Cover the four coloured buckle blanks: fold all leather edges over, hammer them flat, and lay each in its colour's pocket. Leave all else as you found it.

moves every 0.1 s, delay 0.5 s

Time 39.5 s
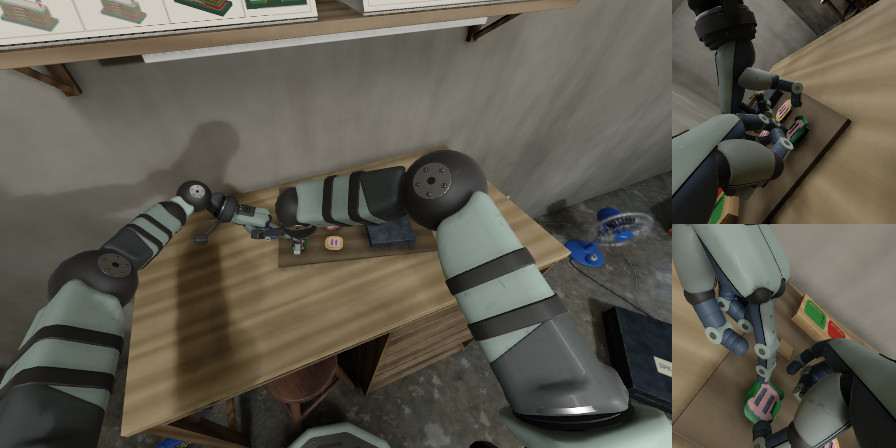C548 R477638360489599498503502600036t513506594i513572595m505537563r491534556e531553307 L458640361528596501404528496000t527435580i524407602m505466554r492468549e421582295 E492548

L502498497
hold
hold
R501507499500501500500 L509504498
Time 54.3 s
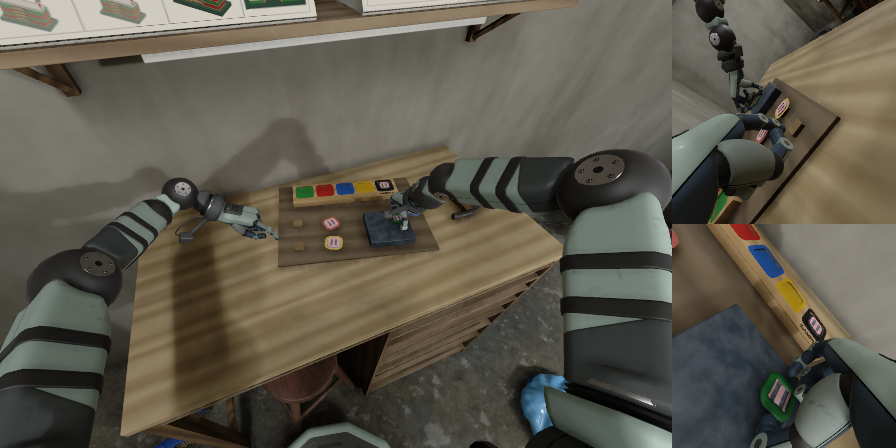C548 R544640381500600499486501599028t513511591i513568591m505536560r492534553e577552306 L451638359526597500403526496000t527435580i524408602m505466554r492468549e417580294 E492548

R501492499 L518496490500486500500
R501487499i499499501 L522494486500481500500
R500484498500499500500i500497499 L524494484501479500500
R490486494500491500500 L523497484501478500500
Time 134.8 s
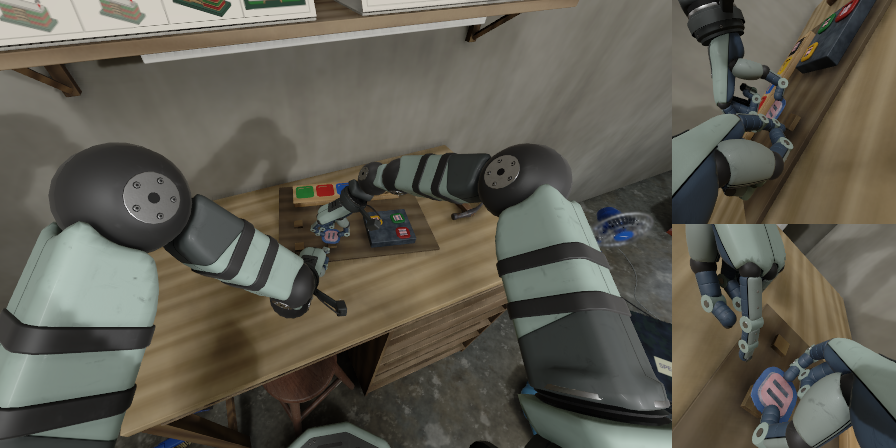C548 R498637362502600500400502504018t514518591i514560591m505538553r492536547e555553311 L490642337502596527483527405000t527435579i524407602m505466554r492468549e458539290 E492548

R500511500 L500501505
R500505498t499507498 L501500504
Rt499505499i501494498 L501500503
Rt500502500i500498500
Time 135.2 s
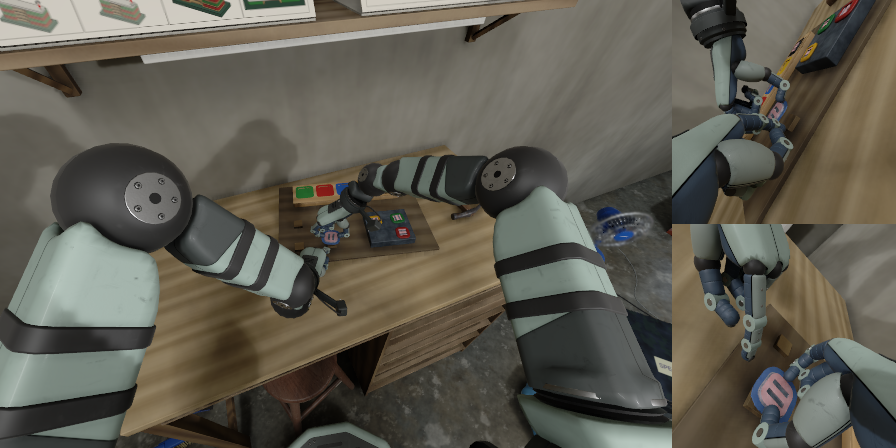C548 R498639363502600500400502500018t514518591i514560591m505538553r492536547e554556312 L490642338502596527483527405000t527435579i524407602m505466554r492468549e458540290 E492548

Rt501500500i500501500 L499500500
Rt501499500
Ri500502500
Rt500497500i500503500m500499502r500499502
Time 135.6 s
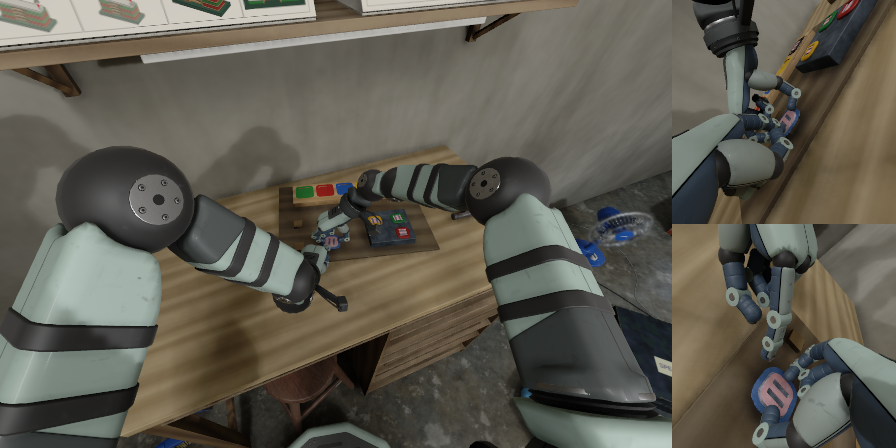C548 R498643363502600500400502498018t513518591i514560591m505538553r492536547e553558312 L490643340502596527483527405000t527435579i524407602m505466554r492468549e457541290 E492548

Rt499494500i499506500m500499505r500499504
Rt499491501i499509501m500498506r500499504
Rt499491503i499509503m500499506r500499505
Rm500500505r500499505
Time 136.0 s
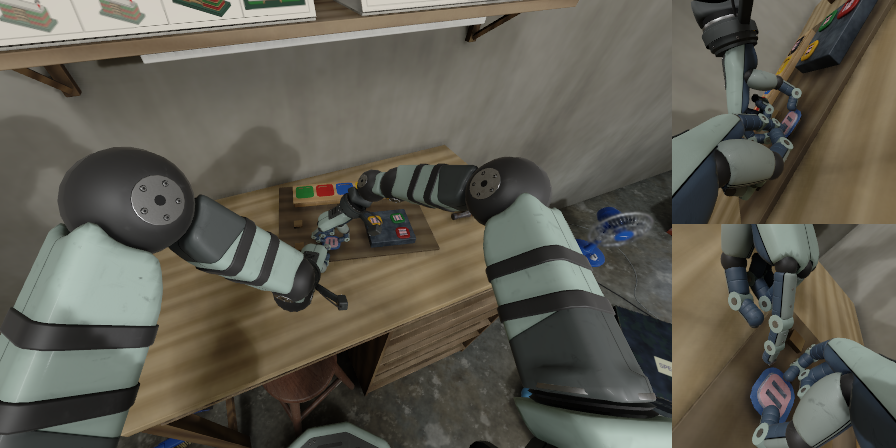C548 R498643363502600500400502498020t514517591i514561591m505538553r492536547e553558312 L490643340502596527483527405000t527435579i524407602m505466554r492468549e457541290 E492548

hold
Ri500501501
Rr500500501
hold
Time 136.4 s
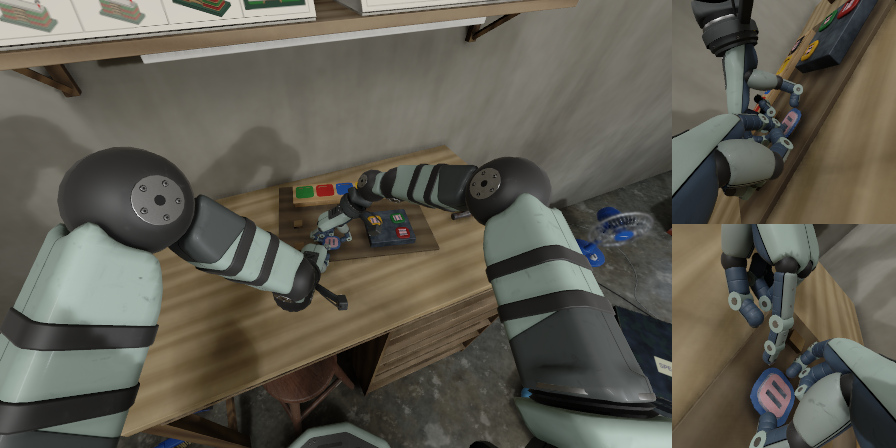C548 R498643363502600500400502498033t513508593i513571593m505536560r492534552e553558312 L490643340502596527483527405000t527435579i524407602m505466554r492468549e457541291 E492548

hold
hold
hold
R499499499
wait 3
R499497498494504500500 L501504509e492510506
R499495498489508500500 L502508517e487519511
R500500500492506500500 L501512516e490520510
R501505499 L501512510
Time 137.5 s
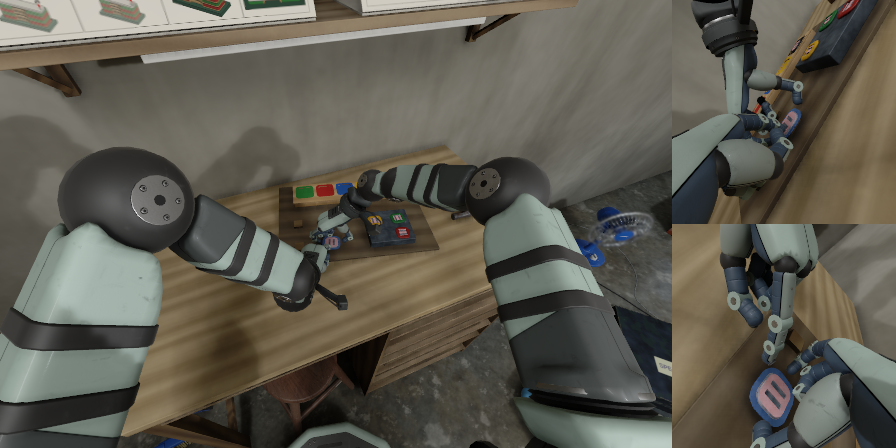C548 R498643363502600500400502498036t513506594i513573595m505537562r492534555e553558312 L490643340502596527483527405000t527435579i524407602m505466554r492468549e457541290 E492548

R501507498 L501510503i500501500
R500506499 L500512499
R500506501500500501500 L499515498
R500506501 L498517498i500504502
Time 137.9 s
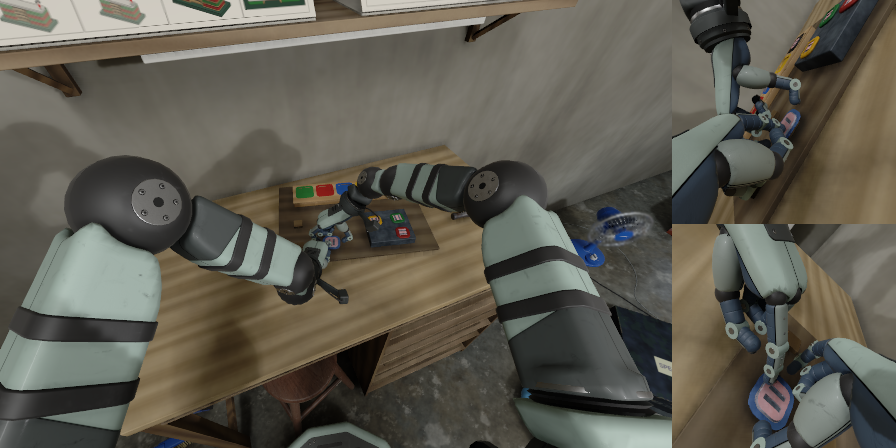C548 R498642362501599490400502505036t513506594i513573595m505537562r492534555e553561313 L491646346502596527483527405000t527435579i524407602m505466554r492468549e454546293 E492548

L499516499
Li500509504
Li500512506
Rt500501499i500498498 Li500514507
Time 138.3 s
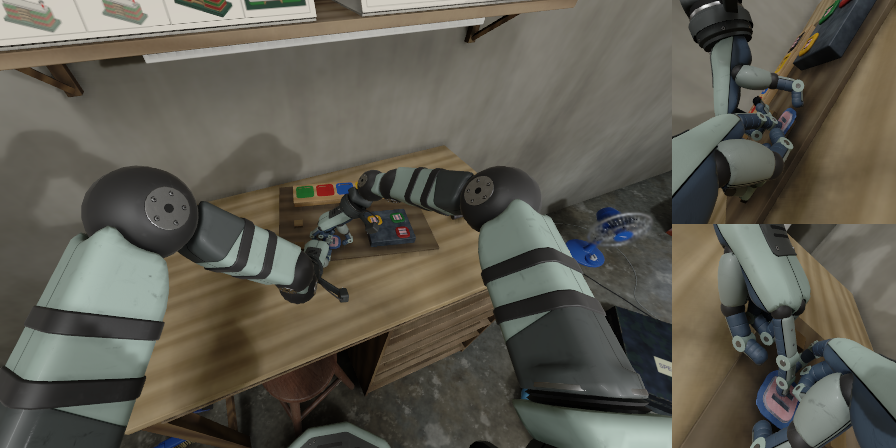C548 R498645363500599490400501505036t513506594i513573595m505537562r492534555e553563315 L491648348503595530483530406000t527435579i524401598m505466554r492468549e454549296 E492548

Rt500505497i500495497 Li500516507
Ri500495497 Li500517508
Rt500506498i500496499 Li500518508
Ri500496500 Li500519508
